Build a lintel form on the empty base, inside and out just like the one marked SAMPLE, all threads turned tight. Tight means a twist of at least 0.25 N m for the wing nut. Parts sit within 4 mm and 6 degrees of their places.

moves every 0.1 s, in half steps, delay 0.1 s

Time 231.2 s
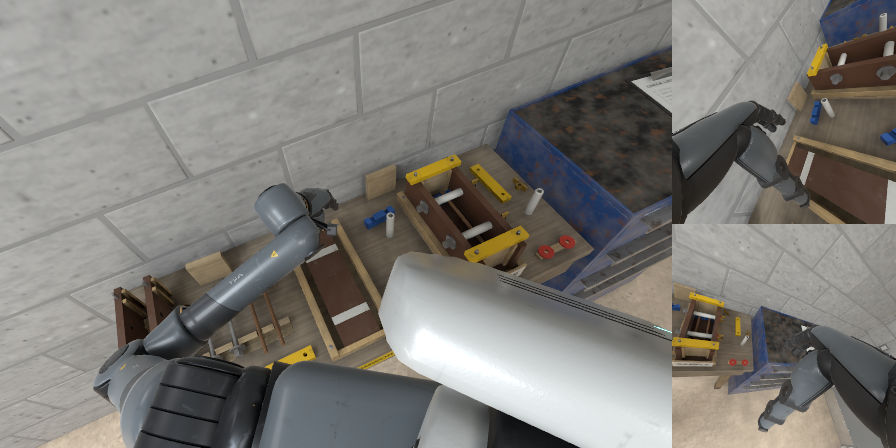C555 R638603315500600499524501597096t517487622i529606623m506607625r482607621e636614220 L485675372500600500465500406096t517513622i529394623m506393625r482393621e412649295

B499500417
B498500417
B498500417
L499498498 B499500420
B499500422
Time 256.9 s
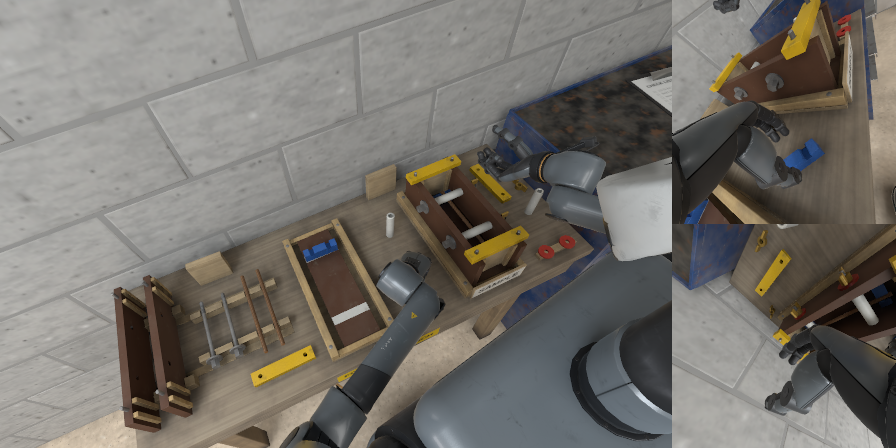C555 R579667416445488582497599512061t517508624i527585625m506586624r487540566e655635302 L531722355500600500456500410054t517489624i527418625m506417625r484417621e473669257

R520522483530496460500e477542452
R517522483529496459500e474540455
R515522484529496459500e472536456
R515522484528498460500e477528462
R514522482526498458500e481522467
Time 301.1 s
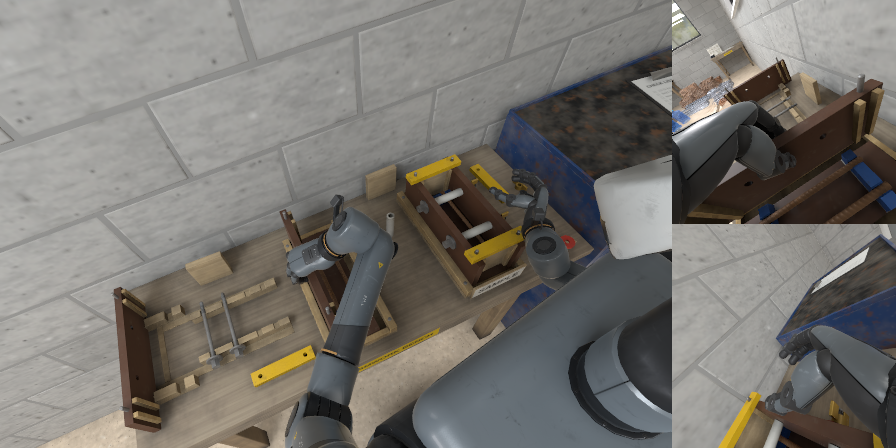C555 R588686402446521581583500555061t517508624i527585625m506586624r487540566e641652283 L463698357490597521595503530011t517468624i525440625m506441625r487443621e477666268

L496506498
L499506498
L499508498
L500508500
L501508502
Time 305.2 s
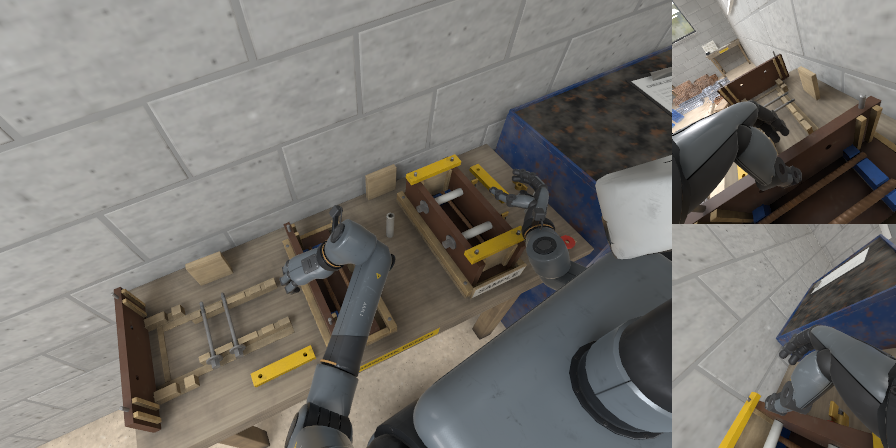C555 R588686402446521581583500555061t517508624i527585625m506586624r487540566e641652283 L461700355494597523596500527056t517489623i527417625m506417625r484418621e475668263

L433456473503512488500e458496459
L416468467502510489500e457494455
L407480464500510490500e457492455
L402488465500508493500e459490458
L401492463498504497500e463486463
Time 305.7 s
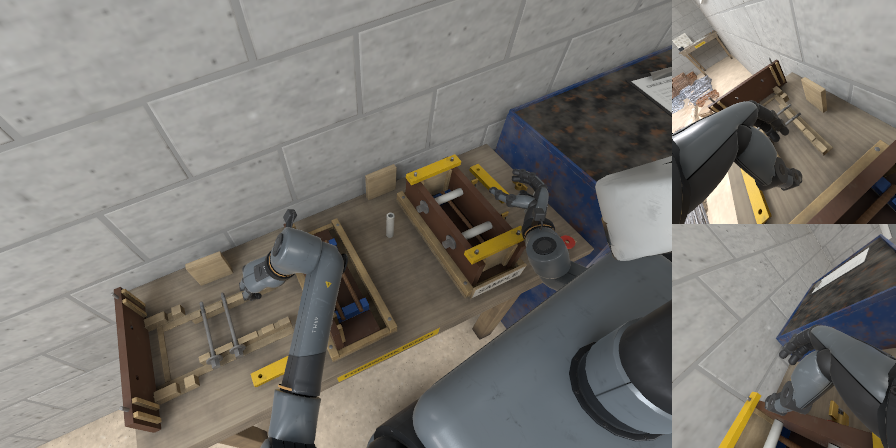C555 R588686402446521581583500556061t517508624i527585625m506586624r487540566e641652283 L436692345506597524598490517057t517490623i527417625m506417625r484416621e463666251

L401494463496502498500e465484469
L400498462496500498500e465482473
L401498463496500498500e466482478
L401498463494498499500e467480482
L401498463494496502500
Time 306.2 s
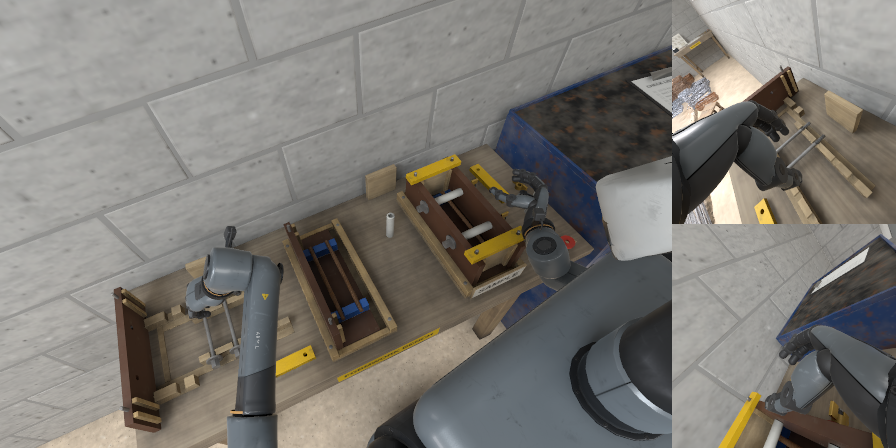C555 R588686402446521581583500555061t517508624i527585625m506586624r487540566e641652283 L408692335508598520598489518057t517490623i527417625m506417625r484416621e453660244

L401500463494496502500
L403500462493496500500
L403500462492496503500
L401502463491494504500e468470504
L403504462491492504500e467468509
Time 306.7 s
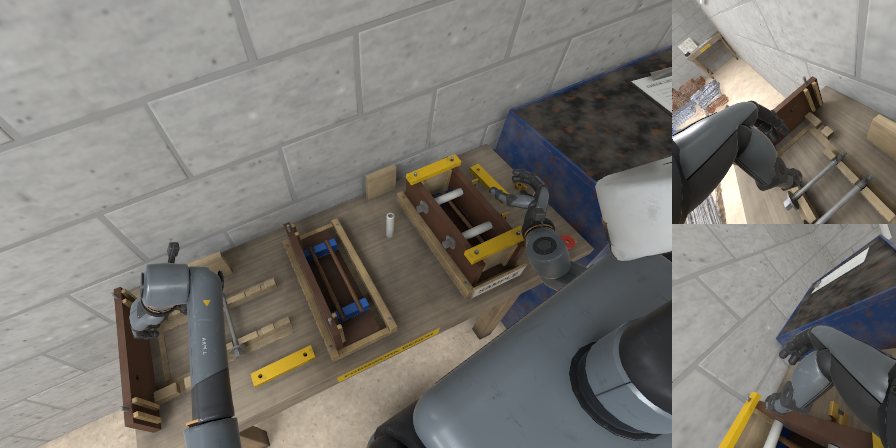C555 R588686402446521581583500555061t517508624i527585625m506586624r487540566e641652283 L380692325506599512597492523057t517490623i527417625m506417625r484416621e445654244

L403508462489490505500
L410514465488490507500
L421518471489490505500
L436520477489490505500
L457518485492492506500
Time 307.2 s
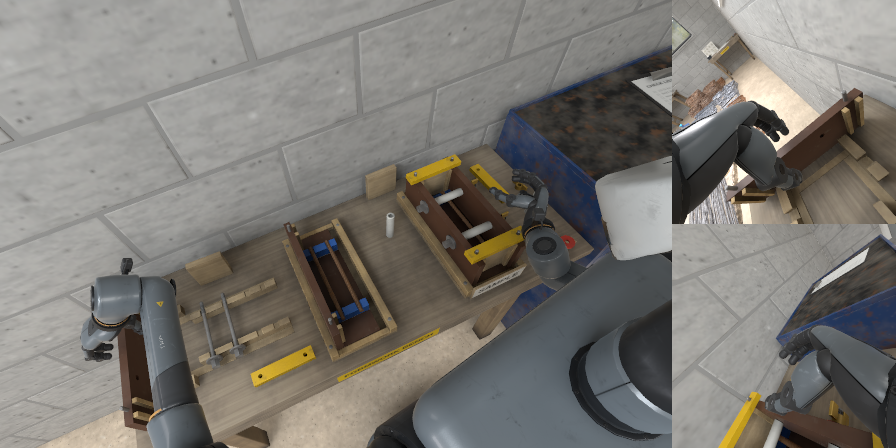C555 R588686402446521581583500555061t517508624i527585625m506586624r487540566e641651283 L358697316501600502595498532057t517490623i527417625m506417625r484416621e439647252

L476514491495496504500
L491508494497498502500
L498504497
hold
hold
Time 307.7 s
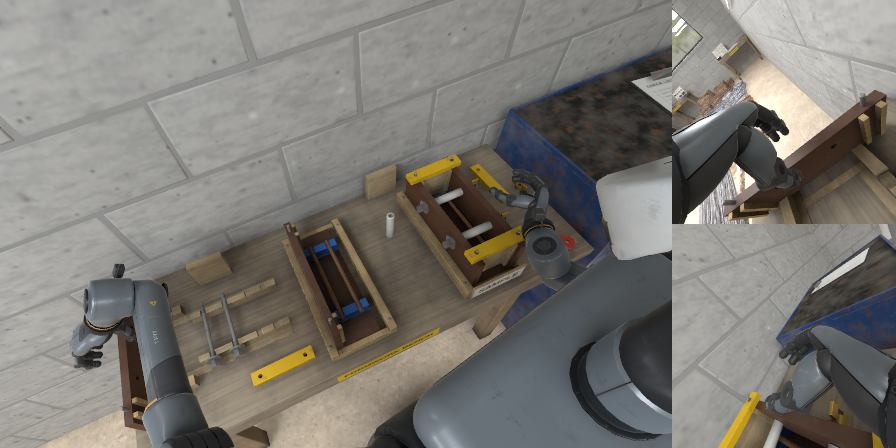C555 R588686402446521581583500555061t517508624i527585625m506586624r487540566e641652283 L356699315500600500594500533057t517490623i527417625m506417625r484416621e439645254

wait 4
L501500502
hold
hold
hold
L501504502t500494500i500504500m500505500r500505500
L501508502
L498516501i500504500m500505500r500505500
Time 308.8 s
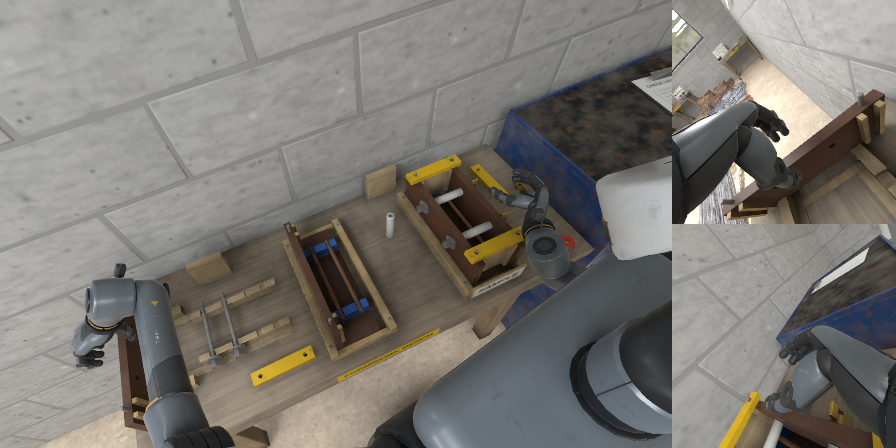C555 R588686402446521581583500555061t517508624i527585625m506586624r487540566e641652283 L356700316500600500594500533050t517486623i527419625m506420625r484420621e439646255

L498522501t500496500i500505500m500505500r500505500
L500526500t500496500i500505500m500505500r500505500
L500530500500498500500i499506500m500505500r500505500
L500532500t500496500i499506500m500505500r500505500
L500532500i499506500m500505500r500506500
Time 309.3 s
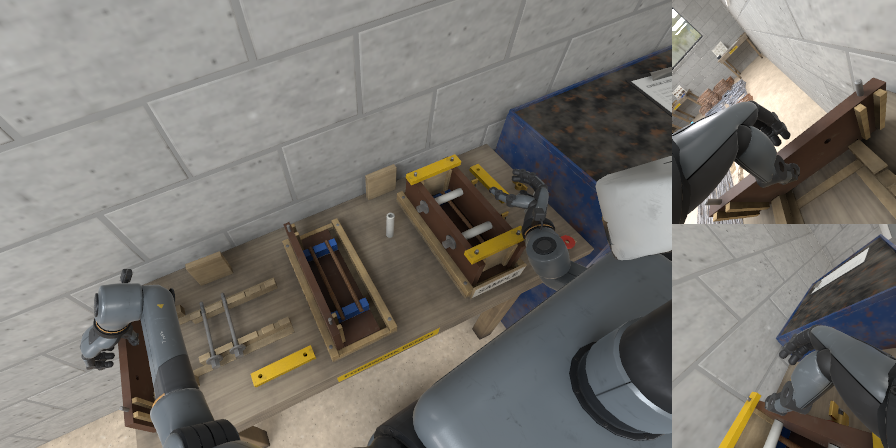C555 R588686402446521581583500555061t517508624i527585625m506586624r487540566e641652283 L356707316500600500594500534038t517481623i526427625m506427625r485427621e441646258

L500528500t500496500i499507500m500505500r501506500
L500522500t500496500i499507500m500505500r501506500
L500516500t500496500i499507500m500505500r501506500
L500512500t500496500i499507499m500505500r501506500
Lt500496500i499507499m500505500r501506500
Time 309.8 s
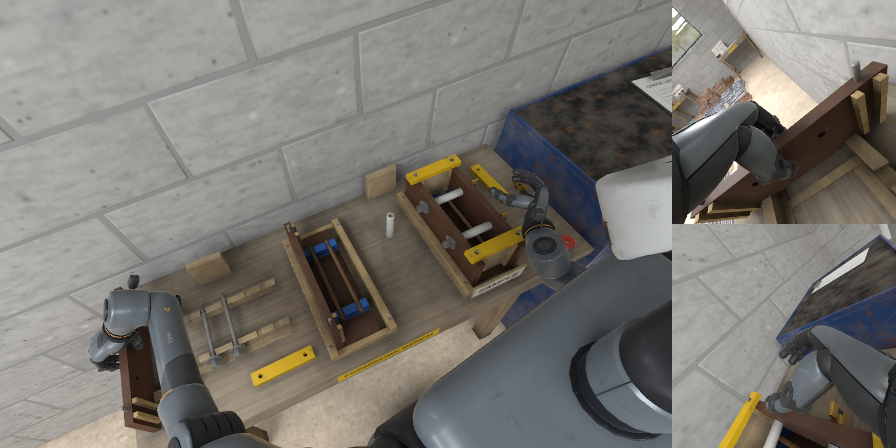C555 R588686402446521581583500555061t517508624i527585625m506586624r487540566e641652283 L356713316500600500594500534022t517475624i525438625m506436625r486437621e442647260

Lt500496500i500502500m500505500r501506500
Lt500495500m500505500r501506500
Lt500495500i500499500m500505500r501506500
Lt500499500m500506500
Lt500492498i500506498m500502499r500503499
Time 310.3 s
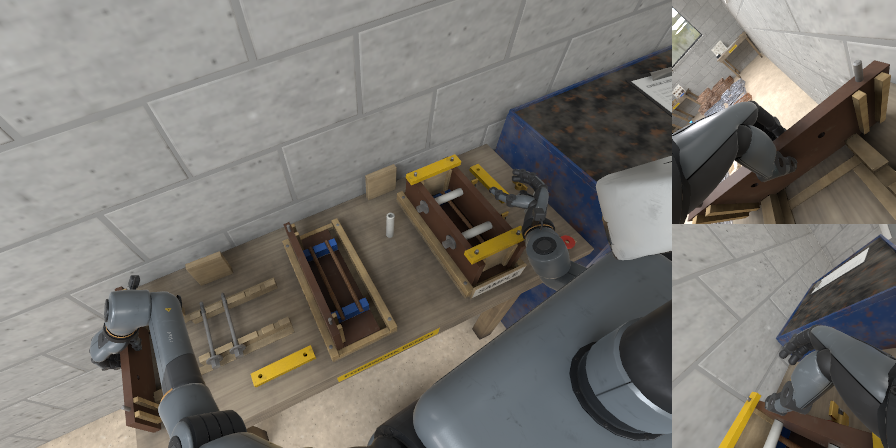C555 R588686402446521581583500555061t517508624i527585625m506586624r487540566e641652283 L356713316500600500594500534016t517473624i525439625m506441625r487443622e442647260

Lt502475491i499514495m500506496r500506498
Lt505461482i498521491m500509494r501507497
Lt506458479i498523490m500511494r501508497
Li498523489m500512494
Lr501509496
L500500500500500500500
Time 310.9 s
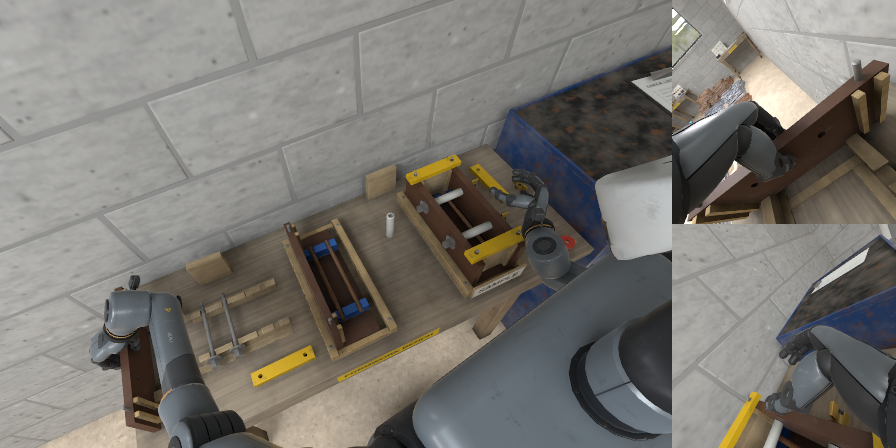C555 R588686402446521581583500555061t517508624i527585625m506586624r487540566e641652283 L356713316500600500594500534012t517470623i525442624m506442624r487443622e442647260

L500498500
L502492499
L502484499
L501470502500500500500
L502454503500502500500
L508438504500510500500e486492468
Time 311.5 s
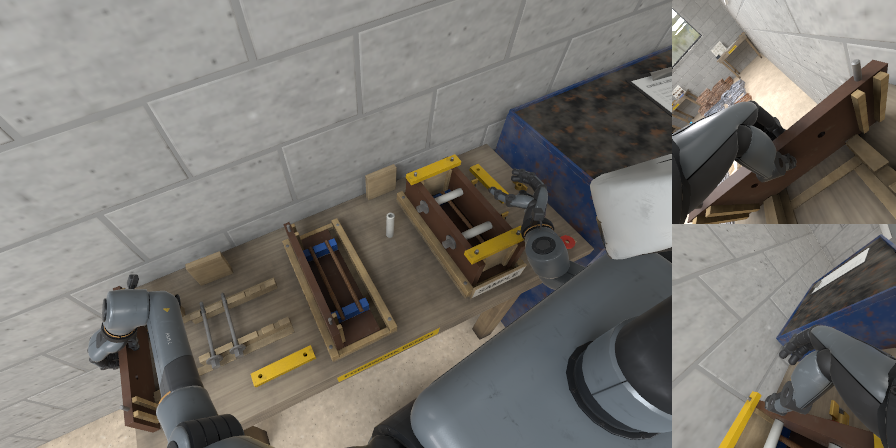C555 R588686402446521581583500555061t517508624i527585625m506586624r487540566e641652283 L356710316500600500594500533012t517470623i525442624m506442624r487444622e441647257

L515428507499520498500e484492457
L526424515498532497500e487494455
L539422523499540496500e490494453
L555424531499546496500
L567424540500550497500
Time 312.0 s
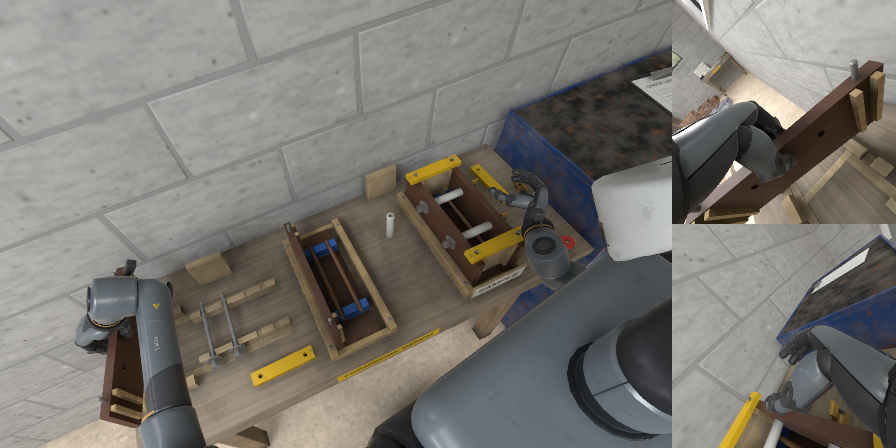C555 R588686402446521581583500555061t517508624i527585625m506586624r487540566e641652283 L363691320502600499600498507011t518470623i525441624m506442624r487444621e438646245

L574430543502548496500
L580434545501548494500
L582440544499548496500
L584442547502548496500e492490493
L587448548502546496500e493490498
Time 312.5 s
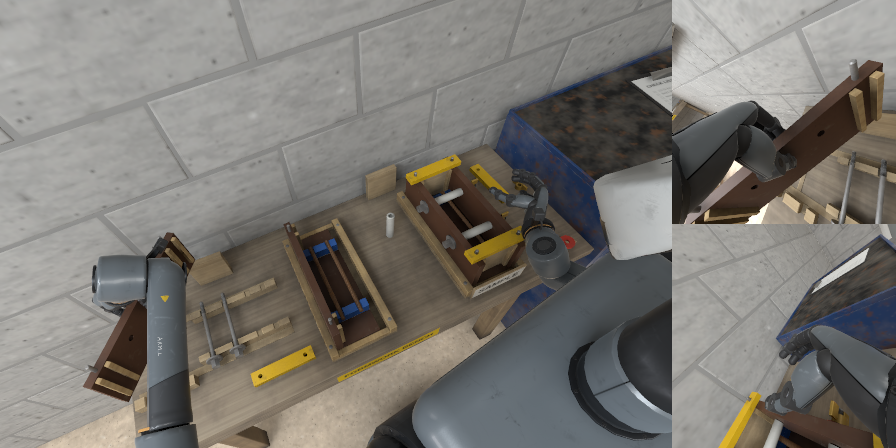C555 R588686402446521581583500555061t517508624i527585625m506586624r487540566e641652283 L384674332504600498592496462011t518470623i525441624m506442624r487445621e437644240

L589450546502548496500e494492505
L590454545502548496500e494494509
L592456547503548498500e496494515
L594462547503550498500e497496520
L596466546503550498500e498496524
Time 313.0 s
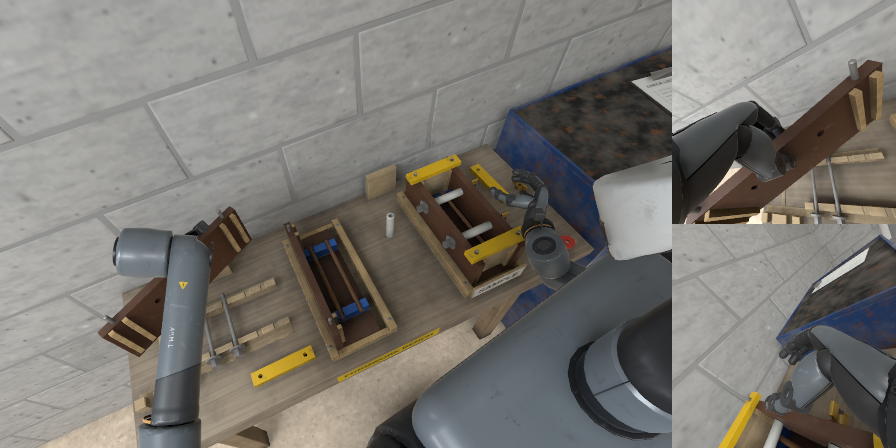C555 R588686402446521581583500555061t517508624i527585625m506586624r487540566e641652283 L409663344505600498566495425011t518470623i525441624m506442624r487445621e436643242

L598468545503550498500t504459479i498524488m500511495r501507497e497496527
L596472543503552498500
L597478541503552498500
L593482538503552498500
L590490535503552498500
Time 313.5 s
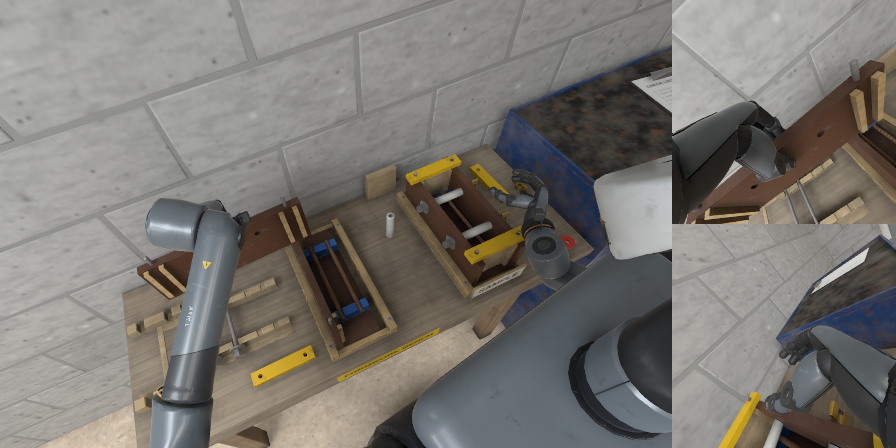C555 R588686402446521581583500555061t517508624i527585625m506586624r487540566e641652283 L438656357506600497518496402011t517470623i525441624m506442624r487444621e436642251

L588494532504552499500
L587500530504552499500
L585504527504552499500
L579510524504550499500
L577516520503550500500
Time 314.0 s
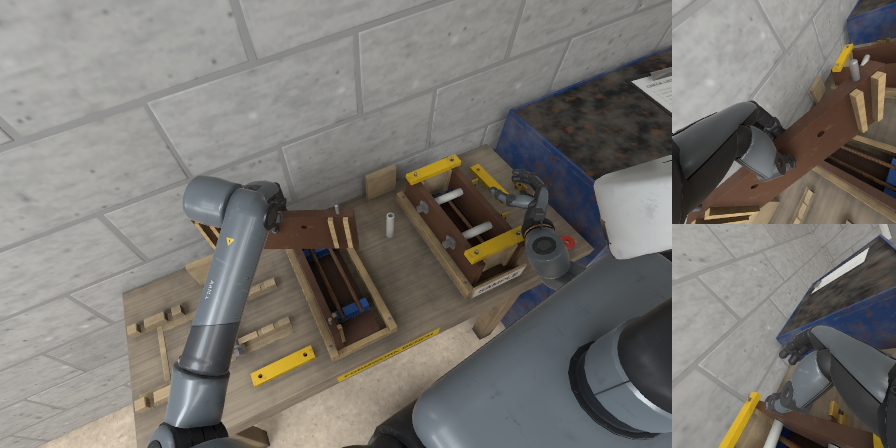C555 R588686402446521581583500555061t517508624i527585625m506586624r487540566e641652283 L461658364505600498469500405011t517470623i525441624m506442624r487444622e438642260

L573524516503552500500
L569530513503552500500
L565536511503552500500
L562544509504550502500
L555552504504550502500
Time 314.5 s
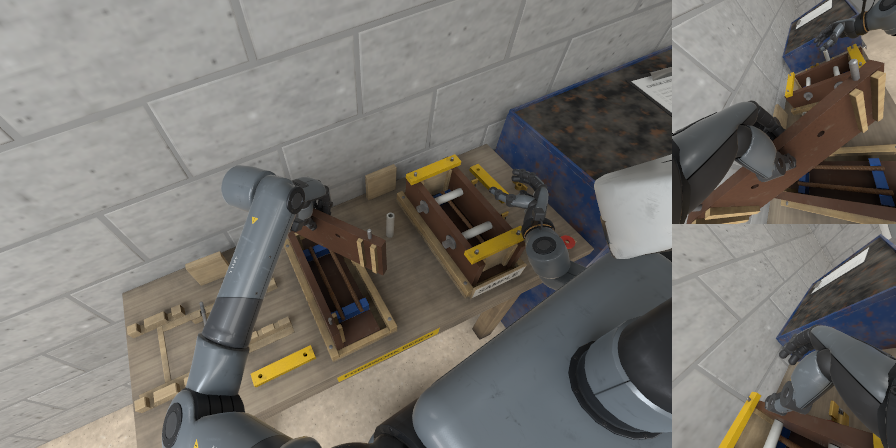C555 R588686402446521581583500555061t517508624i527585625m506586624r487540566e641652283 L478667368503600498431501428011t517470623i525441624m506442624r487444622e442643270

L550560500502550503500
L544570500502544503500
L536578498501536502500
L525576497501526502500
L519568496501516502500
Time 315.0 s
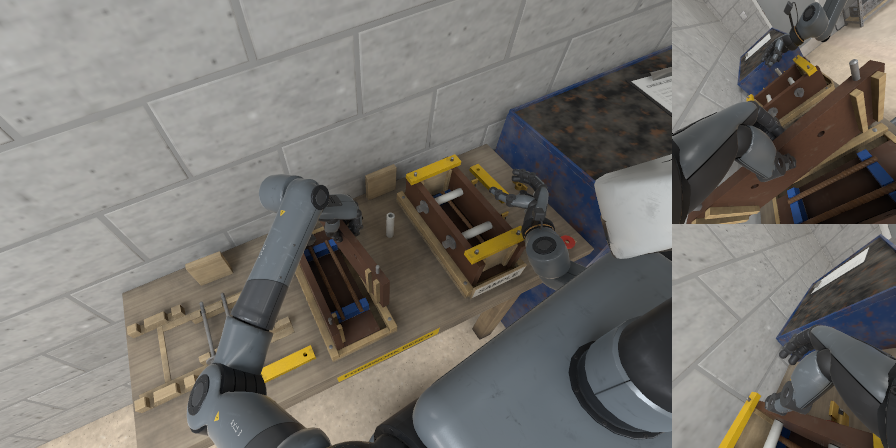C555 R588686402446521581583500555061t517508624i527585625m506586624r487540566e641652283 L490687368500600499408500462011t517470623i525441624m506442624r487444622e449646276

L512548496
L505530496
L500512497
L500502497
L500498500
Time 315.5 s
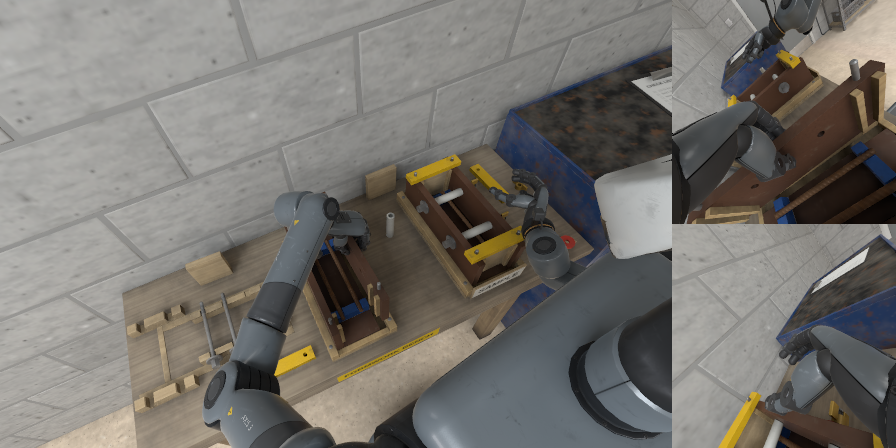C555 R588686402446521581583500555061t517508624i527585625m506586624r487540566e641652283 L492697368500600500406500466011t517470623i525441624m506442624r487444622e451648276

Lt506460480m500511495r501508496
hold
hold
hold
hold
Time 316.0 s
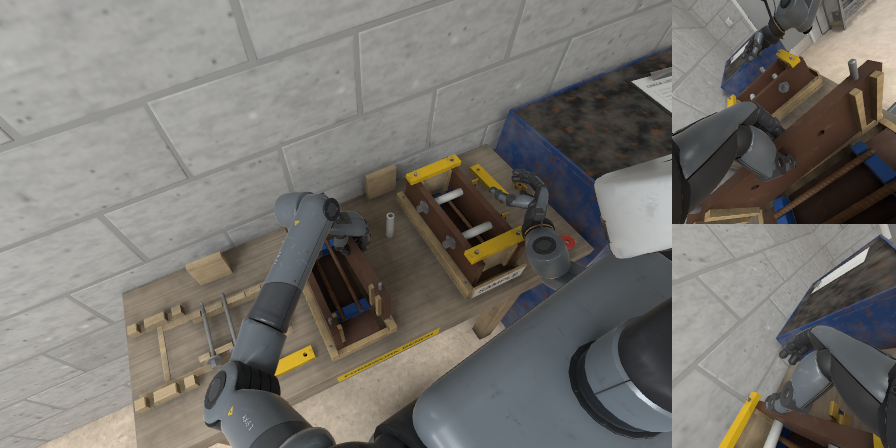C555 R588686402446521581583500555061t517508624i527585625m506586624r487540566e641652283 L493698368500600500406500466011t518470623i525441624m506443624r487445621e451648276

L500496497500502500500
L502498499500504500500
L502502499498506501500
L503506498498506501500
L504506499500504500500
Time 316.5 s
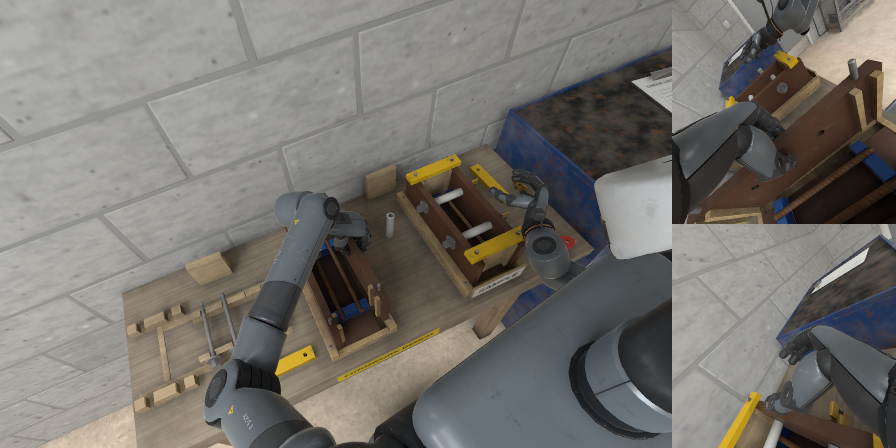C555 R588686402446521581583500555061t517508624i527585625m506586624r487540566e641652283 L493698368500600499405499469011t518470623i525441624m506443624r487445621e452648277

L503506500500502500500
L500508500
L500508500
L499508498
L498506497501500502500
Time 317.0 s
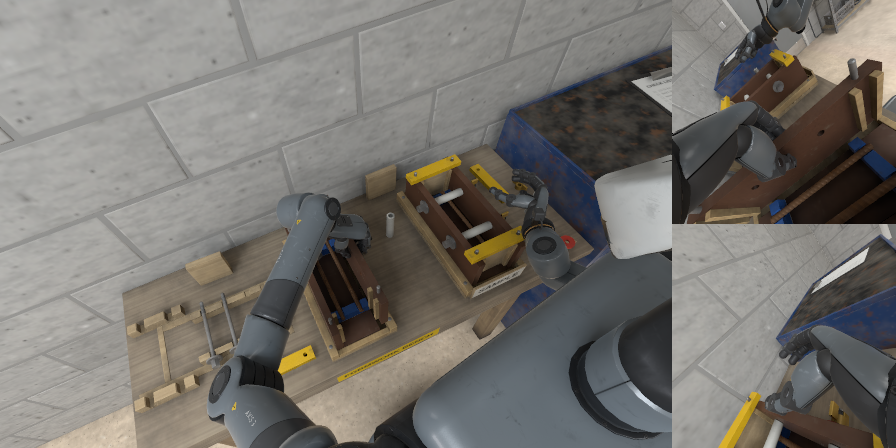C555 R588686402446521581583500555061t517508624i527585625m506586624r487540566e641652283 L493702368500600499404499470011t518470623i525441624m506443624r487445621e452648278

L498506494504500502500
L498506494
L499506496
L502506499501500502500
L503508500
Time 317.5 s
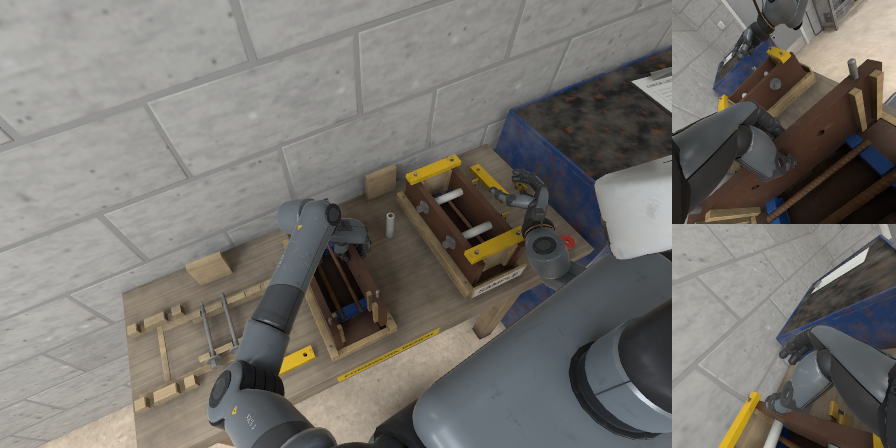C555 R588686402446521581583500555061t517508624i527585625m506586624r487540566e641652283 L492704367499600500404499470011t518470623i525441624m506443624r487445621e452649276

L503508500
L502508499t504460480m500510495r500506497
L502506499503500500500
L502506496
L502506496
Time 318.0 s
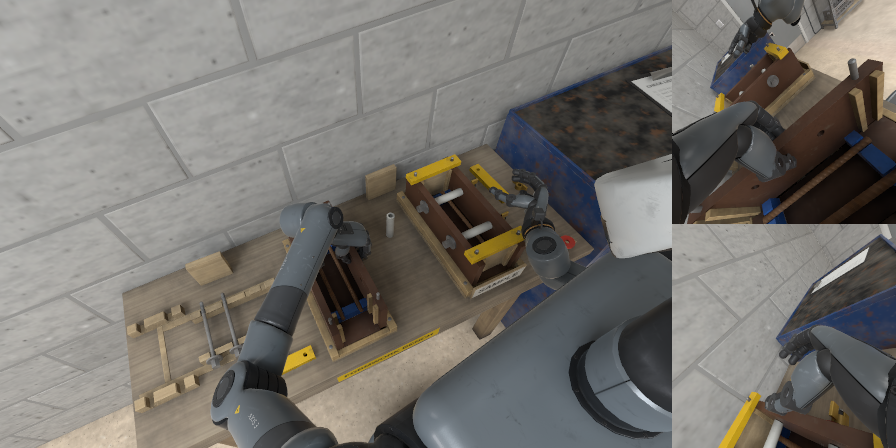C555 R588686402446521581583500555061t517508624i527585625m506586624r487540566e641652283 L493708367498600502404499470011t517470623i525441624m506443624r487444621e453650276

L502504493
L502504496
L499506498497502500500
L500508500
L501506502497500500500
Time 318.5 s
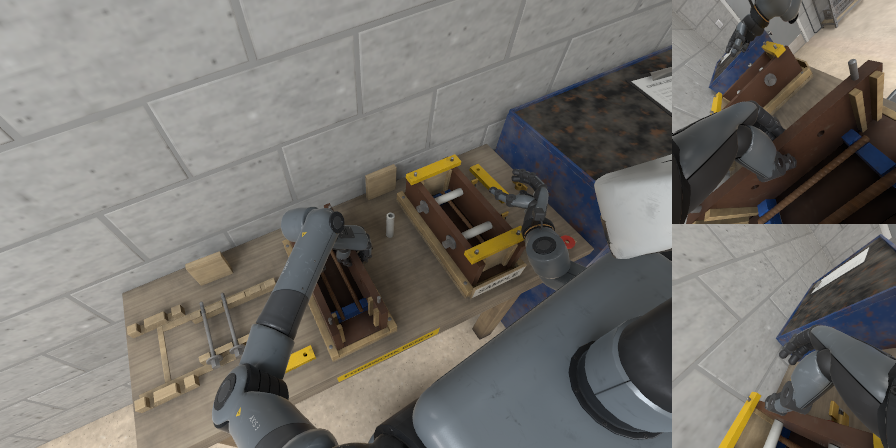C555 R588686402446521581583500555061t517508624i527585625m506586624r487540566e641652283 L493710367499600500404499471011t517470623i525441624m506443624r487445621e454651276

L498506501
L498504501499500498500
L500502503499500498500
hold
hold
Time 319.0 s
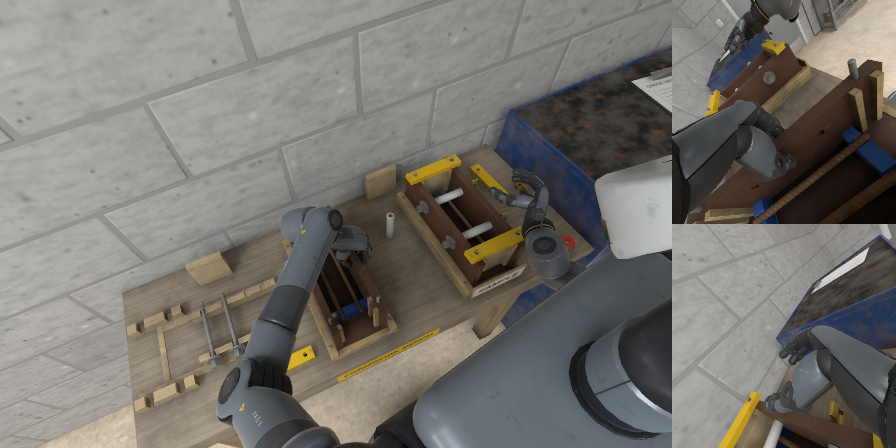C555 R588686402446521581583500555061t517508624i527585625m506586624r487540566e641652283 L493712367500600499404499471011t517470623i525441624m506443624r487445621e455650278

hold
Rt500499500i500502500m500499500
Rt500495500i501507500m500487496
Rt500487500i501514500m500470481
Rt500482498i501515499m500464463
Rt500485498i501513499m500473461 Lr500505498
Rt500491498
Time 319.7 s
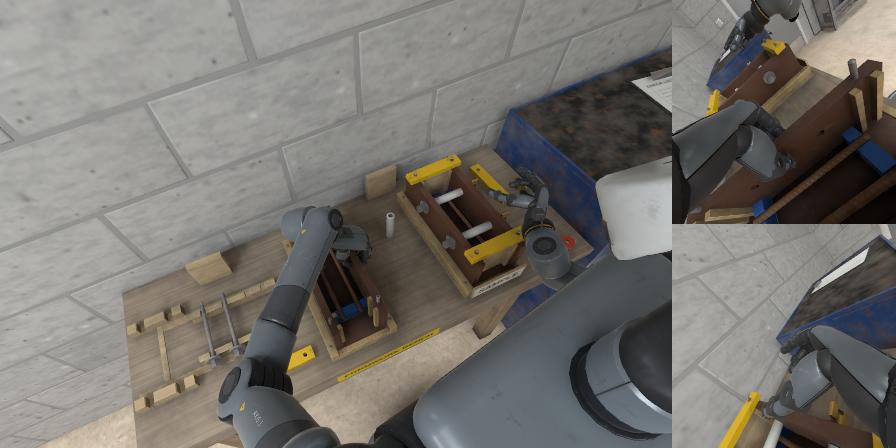C555 R588686402446521581583500555067t517491623i529602624m506548590r487540566e641652283 L493712367500600499404499471011t517470623i525441624m506443624r487444621e455650278

hold
Rm500498493
Ri500499501m500499495 Lt504461481i498524489
R500496500500500503500t500506502i499489502m500500496 L500502500t501480494i499512496m500505498r500502499
R500492500500498507500t500511502i498484502 L500504500t500501500i500499500m500500501r500499500
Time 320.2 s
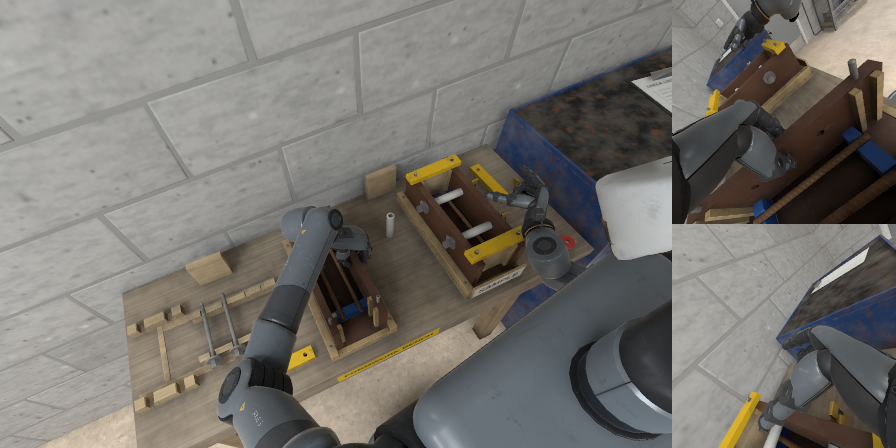C555 R588686402446521581583500555070t517487622i529604624m506543576r487540566e641651283 L493712367500600499404499471012t517470623i525441624m506443624r487444621e455650278

R498488501502496516500t500511501i499486500 Lm500499500
R498486501503494525500t500512500i499491499 Lt500501500i500498500m500498500r500498500
R496484501505492534500t500510500i499491500 Lt500501499i500498499m500498499r500498500
R496482501505490544500t500512500i499488500 Lt500502500i500497500m500497500r500496500
R498482501503488548500t500512500i499488500 L500494497t500507500i501491500m500490500r499488500
